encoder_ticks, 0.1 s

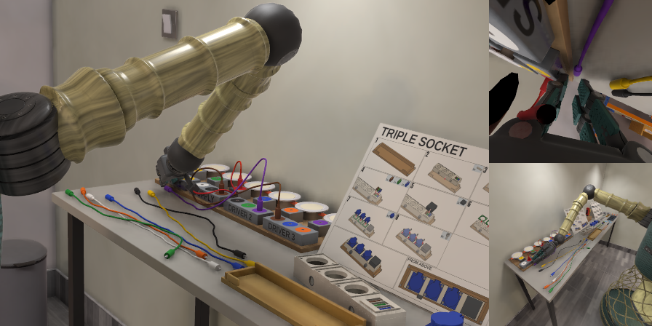R joints 113 30 38 100 -25 20 129, 916 -64 888, 71 54 -45, -67 72 -19, 20. Torso joints 604. Camera -924 -935 1422, 91 33 -24, 35 -94 4
3329,2391,2475,3182,1764,2276,3517,20,604

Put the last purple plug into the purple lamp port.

3318,2393,2480,3179,1759,2279,3515,20,604
